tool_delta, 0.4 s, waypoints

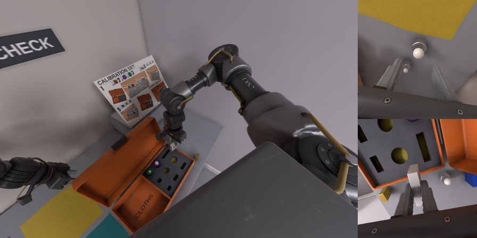R -20 572 342, 0 100 0, -77 0 64, 15. L -474 590 171, 15 97 22, -83 0 56, 56. Base. Head -30 48. Camera 707, 0 74 67, 100 0 0

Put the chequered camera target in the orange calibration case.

R550506513500501488485 L500500500 B500500500
